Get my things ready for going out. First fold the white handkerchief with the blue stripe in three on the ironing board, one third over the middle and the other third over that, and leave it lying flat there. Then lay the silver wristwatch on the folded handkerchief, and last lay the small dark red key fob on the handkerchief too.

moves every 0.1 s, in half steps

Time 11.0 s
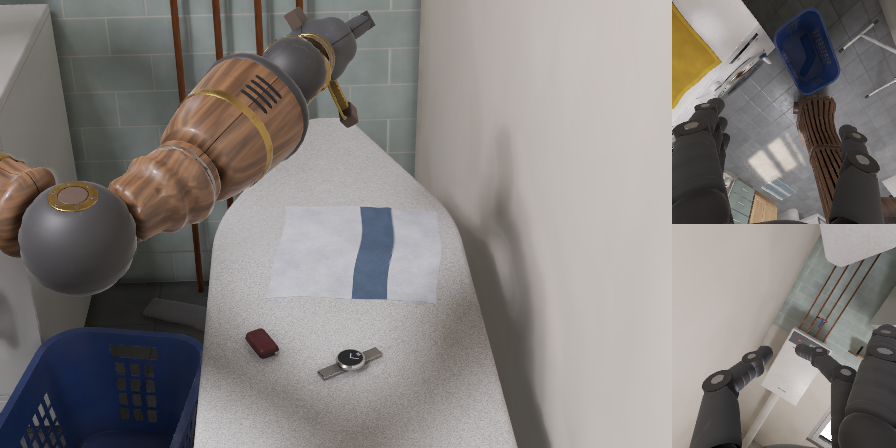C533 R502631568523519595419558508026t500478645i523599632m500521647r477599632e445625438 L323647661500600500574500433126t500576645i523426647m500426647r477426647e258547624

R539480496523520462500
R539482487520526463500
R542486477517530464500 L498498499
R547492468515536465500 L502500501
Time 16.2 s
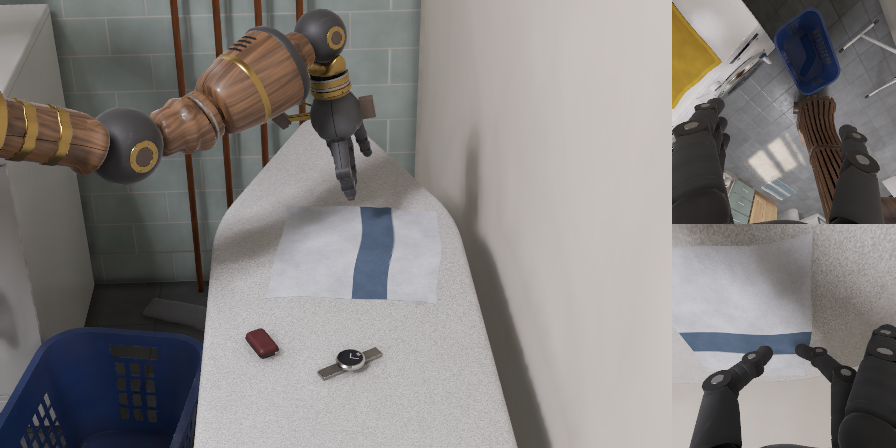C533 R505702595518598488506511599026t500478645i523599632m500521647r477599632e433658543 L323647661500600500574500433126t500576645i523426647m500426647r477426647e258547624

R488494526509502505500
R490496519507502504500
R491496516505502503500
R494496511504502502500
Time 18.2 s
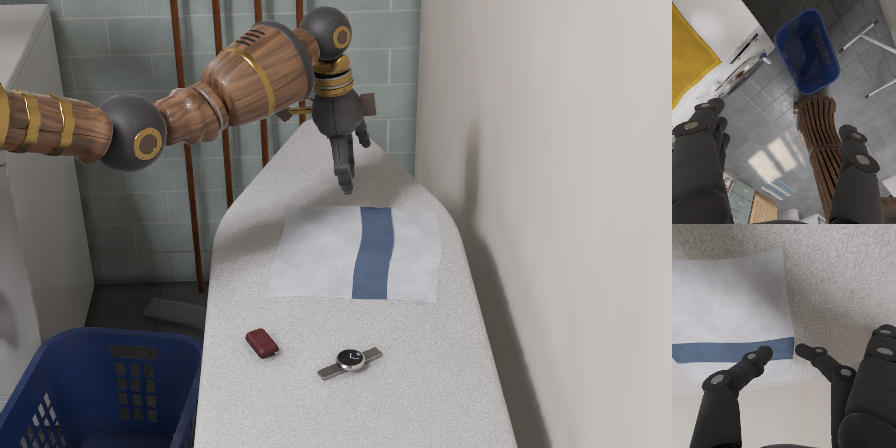C533 R504703601514599495508504600026t500478645i523599632m500521647r477599632e435653544 L323647661500600500574500433126t500576645i523426647m500426647r477426647e258547624

R528544479
R507536492 L499498497
R499528502 L497500501
R499520506
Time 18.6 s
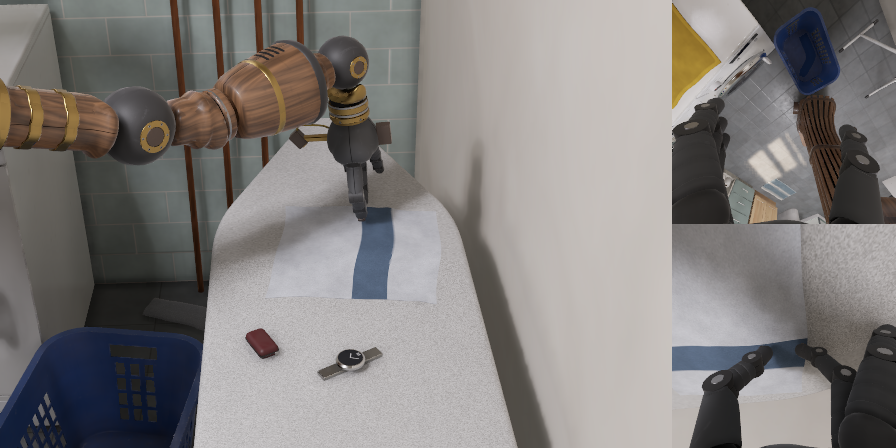C533 R510712596513599496508503600026t500478645i523599632m500521647r477599632e437651543 L323646661500600500574500433126t500576645i523426647m500426647r477426647e258547624

R500514504
R502508501 L498498499
R502510496 L499498497
R500510496m500503501
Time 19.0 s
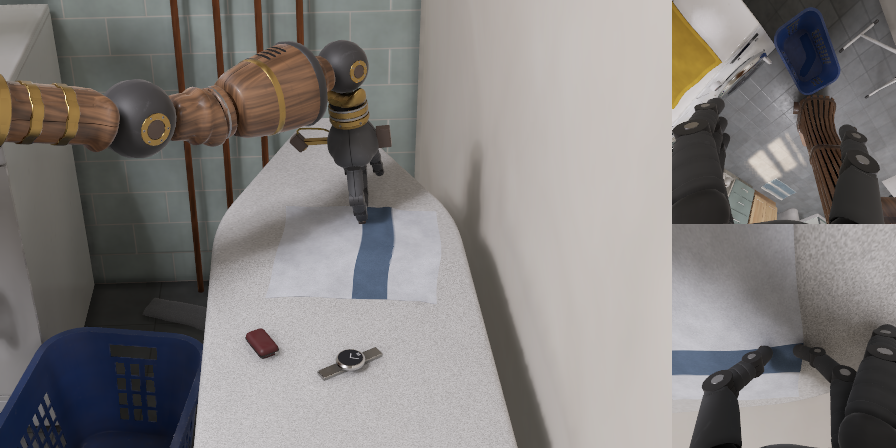C533 R510715598513599496508503600023t500477645i523599632m500518645r477599632e438649544 L322647661500600500574500433126t500576645i523426647m500426647r477426647e257547624

R498508495 L501500498
Rm500505501 L504500502
R500510496m500504502 L505500503
Rm500505502
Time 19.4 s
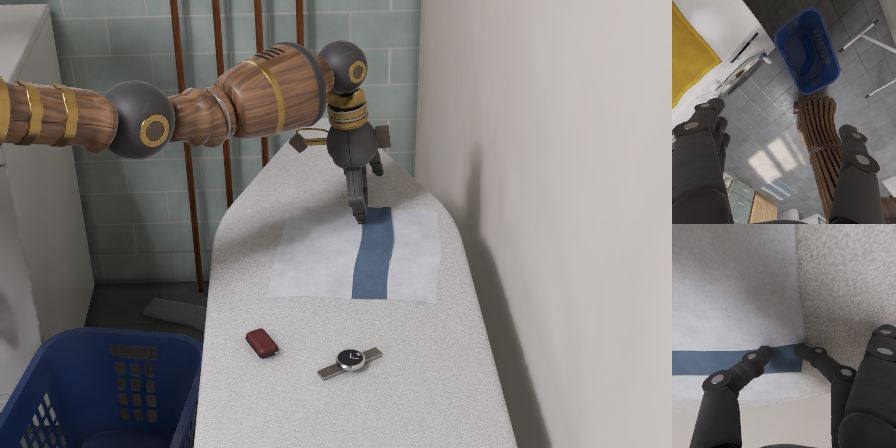C533 R510715598513599496508503600024t500478645i523599632m500519645r477599632e438650544 L322647661500600500574500433126t500576645i523426647m500426647r477426647e258546623

L504500500
R502510496t500499500
Rt500499501m500505503
hold
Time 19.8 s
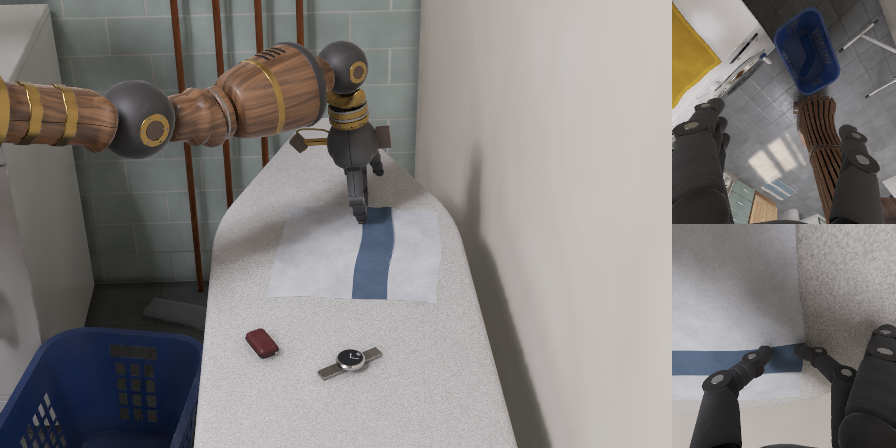C533 R510715598513599496508503600024t500478645i523599632m500520646r477599632e438649544 L323647661500600500574500433126t500576645i523426647m500426647r477426647e258546624

Rt500504501i500504497m500499502r500504497 L500498500
R499512493t500505500m500497501
R499512490t500506500m500496501
R499512488t500506499m500495500
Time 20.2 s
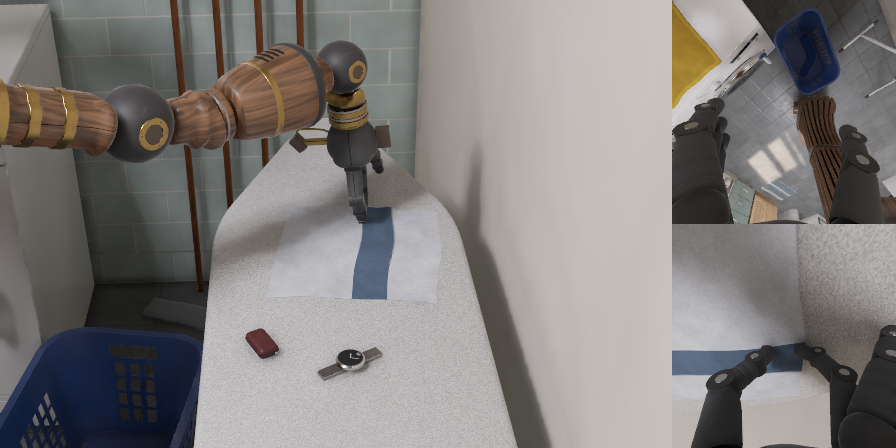C533 R510714597513599497508502600021t500481645i523602630m500519647r477602630e438651543 L322646661500600500574500433126t500576645i523426647m500426647r477426647e258547624

R500512487t500506500
R499512486t500506500m500495500
R498512487t500505500m500495500
R498512487t500505500m500495500
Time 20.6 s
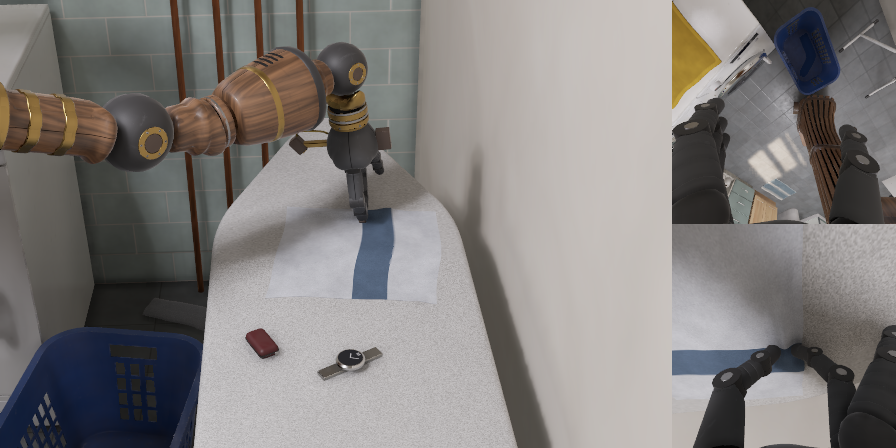C533 R510714596513599497508502600010t500488645i523603629m500515646r477603629e437653542 L322646661500600500574500433126t500576645i523426647m500426647r477426647e258547624

Rt500505500m500495500
R499510490t500504500m500496500
R499510490t500504500m500496500
Rt500504500m500496500
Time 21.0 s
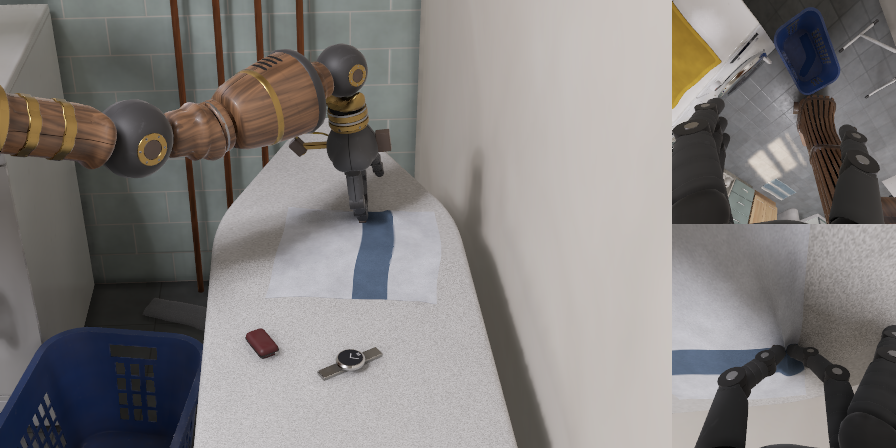C533 R510714595513599496508503600000t500493644i523603629m500511646r477603629e437655541 L322646661500600500574500433126t500576645i523426647m500426647r477426647e258547624

Rt500504501
Rm500496500
Rt500505500m500495500
Rt500504498m500494498
Rt500512494i500496503m500481492r500496503
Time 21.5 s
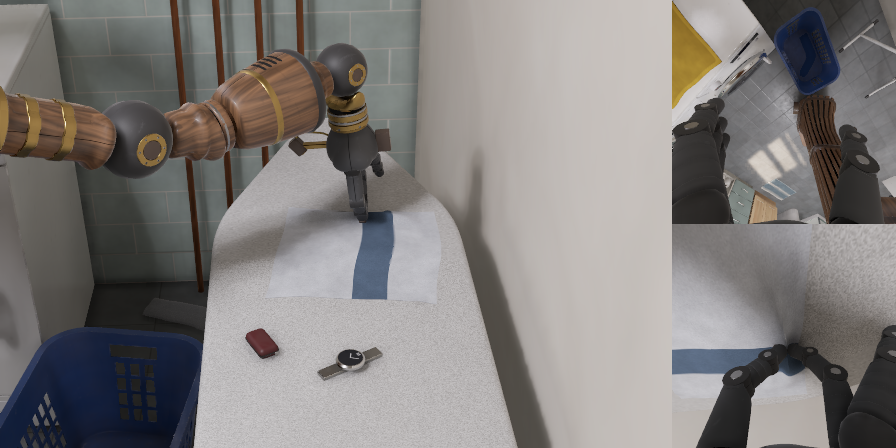C533 R510714594513599496508503600000t500495646i523603629m500511648r477603629e437655541 L322646661500600500574500433126t500576645i523426647m500426647r477426647e258547624

R498510499t500519489i500494505m500470484r500494505
Rt500522487i500494505m500466480r500494505
Ri500494505r500494505
Ri500494505m500467481r500494505
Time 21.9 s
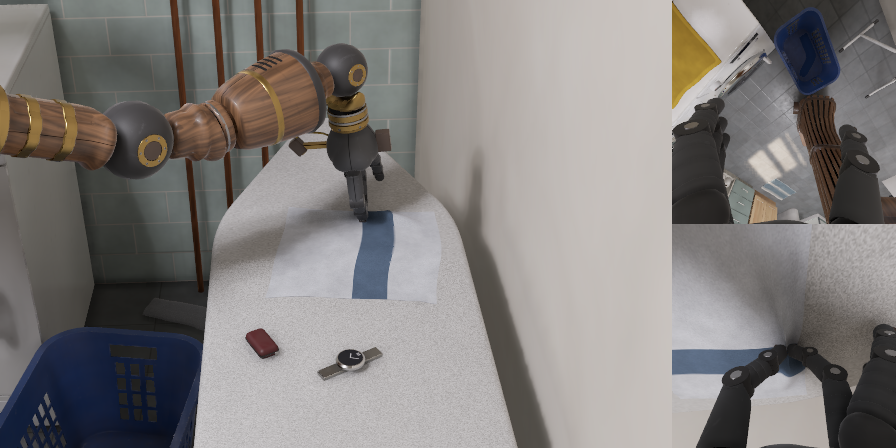C533 R510714594513599496508503600000t500495645i523597634m500511647r477597634e437655541 L322646661500600500574500433126t500576645i523426647m500426647r477426647e258547624

Ri500493505r500493505
Ri500493505r500493505
R498504495i500494504r500494504 L501500498
R496494495i500494504r500494504
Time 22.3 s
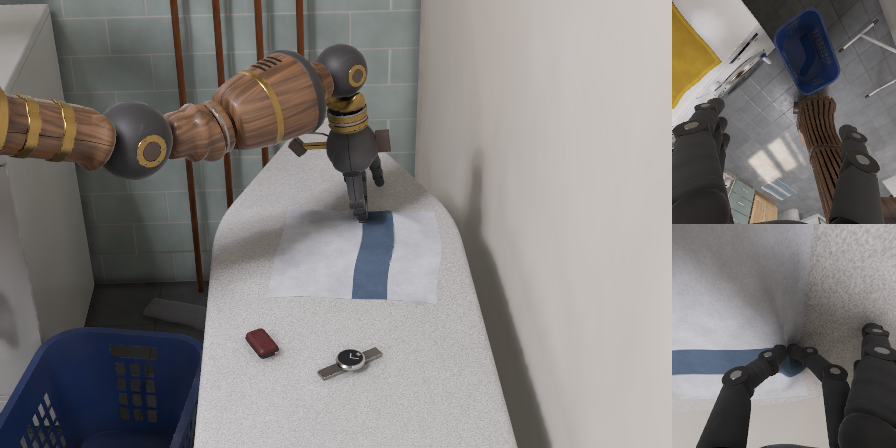C533 R510714594513599496508503600000t500495645i523590639m500511647r477590639e437655541 L323646661500600500574500433126t500576645i523426647m500426647r477426647e258547624

R495486497498500499500
R497482496t500520488m500469482
R498486492t500515493m500477489 L497498501
Rt500511495m500483493
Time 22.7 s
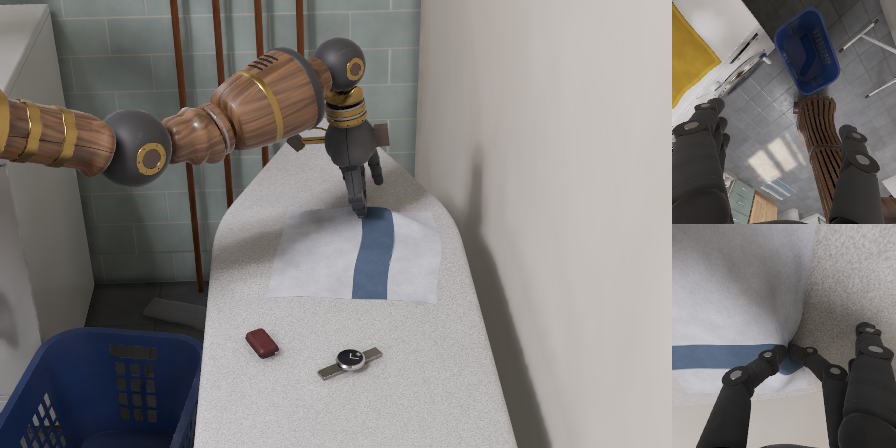C533 R509711593514599495508504600000t500495645i523585642m500511647r477585642e436657540 L323647661500600500574500433126t500576645i523426647m500426647r477426647e258547624

hold
R501498498i500501499r500501499 L501500498
R501498498
hold
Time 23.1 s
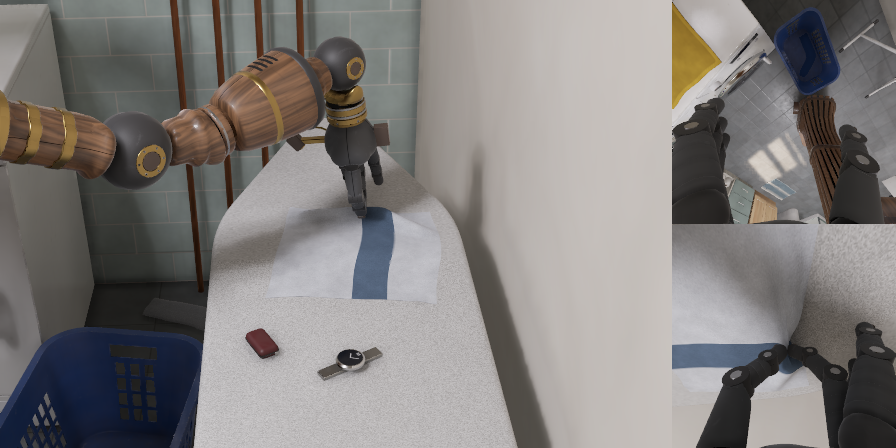C533 R509711593514599495508504600000t500495645i523585642m500511647r477585642e436658540 L323647661500600500574500433126t500576645i523426647m500426647r477426647e258547624

Ri500498501r500498501
Ri500497502r500497502
R497498501
hold
R497500501i500500499r500500499
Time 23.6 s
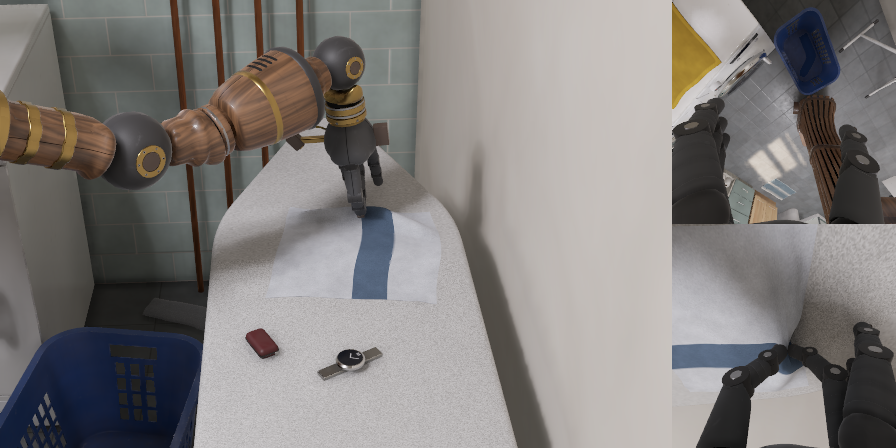C533 R509711593514599495508504600000t500495645i523583644m500511647r477583644e436658540 L323647661500600500574500433126t500576645i523426647m500426647r477426647e258547624

Ri500501499r500501499 L498498499
R496496498i500501499r500500499
R499498497i500497501r500497501 L503500499
hold
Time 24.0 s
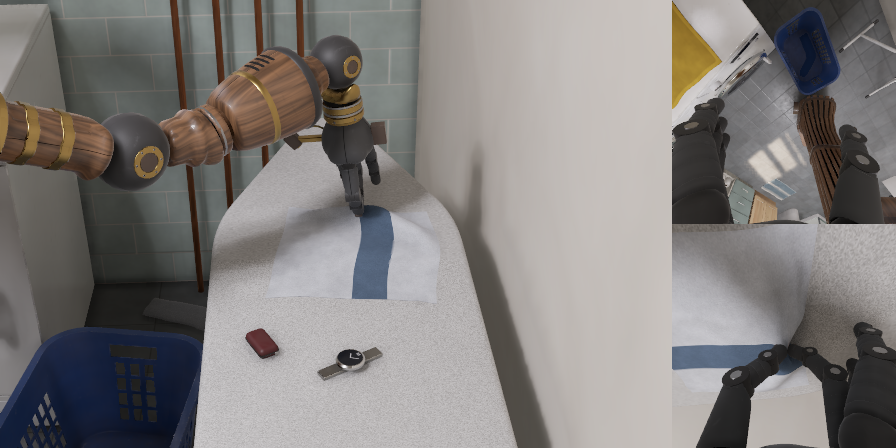C533 R508711593514599495508504600000t500495645i523583643m500511647r477582643e436658540 L322646661500600500574500433126t500576645i523426647m500426647r477426647e258546623

Rr500496502
Ri500497501
hold
R499498497
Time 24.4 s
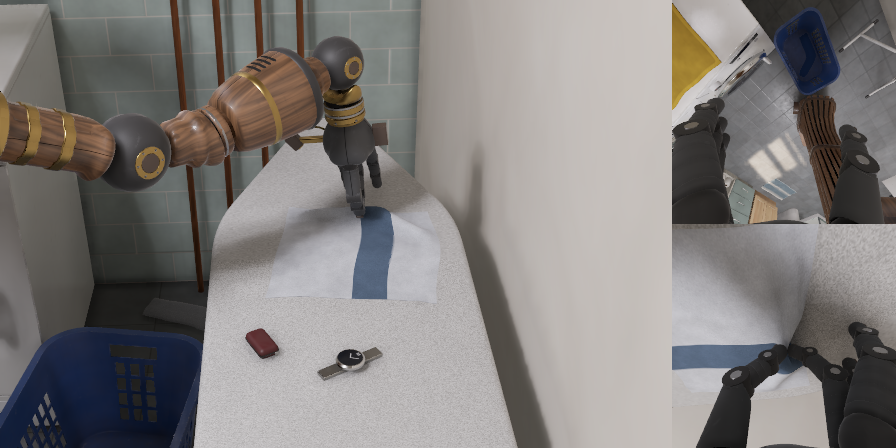C533 R508711593514599495508504600000t500495645i523578645m500511647r477578645e436658539 L323647661500600500574500433126t500576645i523426647m500426647r477426647e258546623

R500496491r500499500
R501496478
R501496469
R500494466
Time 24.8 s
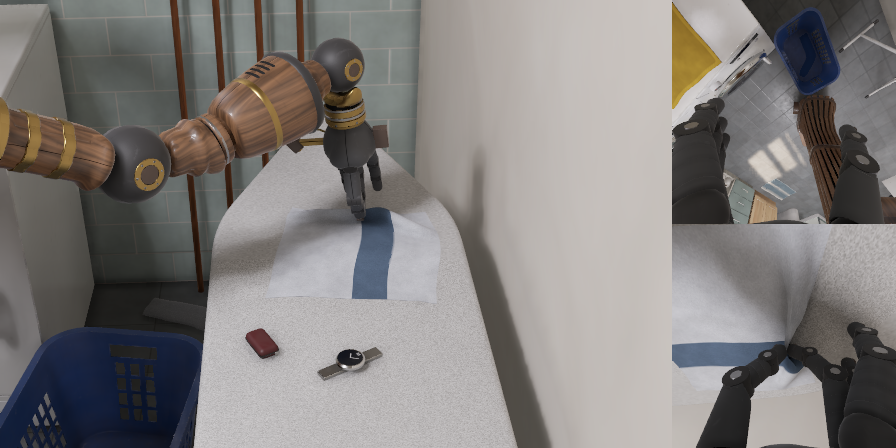C533 R509710589514599495508504600000t500495645i523578645m500511647r477577645e436662536 L323647661500600500574500433126t500576645i523426647m500426647r477426647e258547624

R498494462 L499498497
R496498466 L498498499
R498500470
R497502471 L499500502
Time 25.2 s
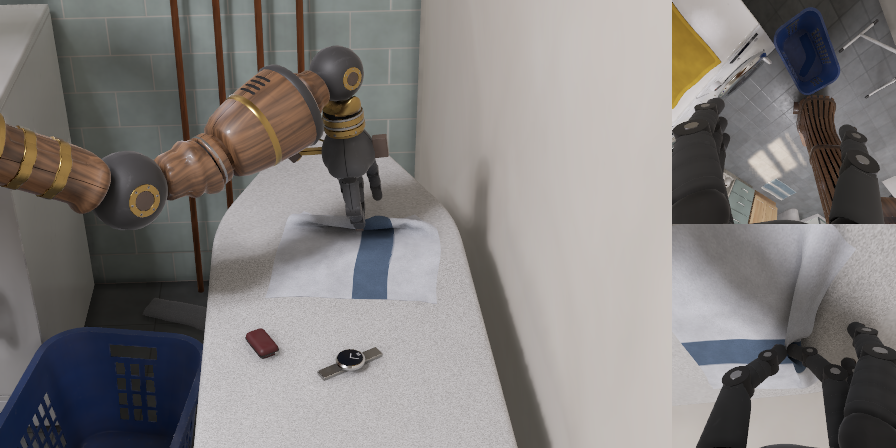C533 R508710581514599495508504600000t500495645i523578645m500511647r477577645e436667529 L323646661500600500574500433126t500576645i523426647m500426647r477426647e258547624

R497504471
R498506467
R497506469
R496508473
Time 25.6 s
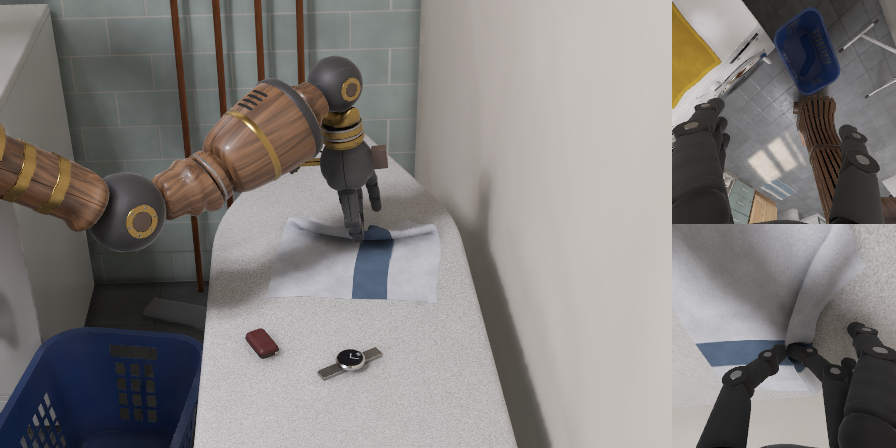C533 R508711575514599495508504600000t500495645i523578645m500511647r477577645e435671524 L323647661500600500574500433126t500576645i523426647m500426647r477426647e258547624

R498506483 L500500500
R501502494
hold
hold
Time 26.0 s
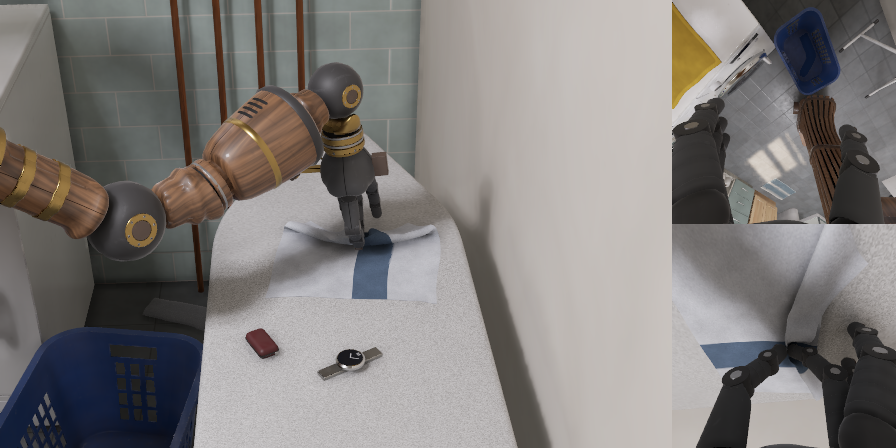C533 R508712572513599495508504600000t500495645i523578645m500511647r477577645e435673522 L323647661500600500574500433126t500576645i523426647m500426647r477426647e258547624

hold
R498498499
R501500498
hold
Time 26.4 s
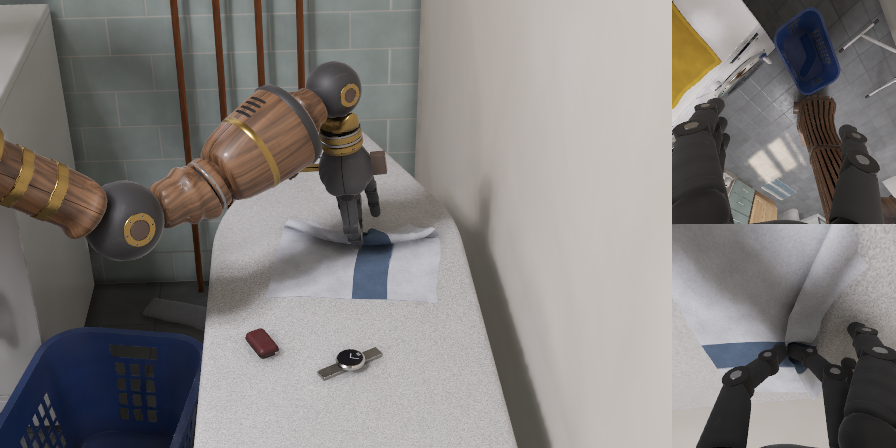C533 R507712572514599495508504600000t500495645i523578645m500511647r477577645e435673522 L323646661500600500574500433126t500576645i523426647m500426647r477426647e258546623

hold
hold
R498502499
R499508497502500501500t500508496i500505498m500486494r500505498
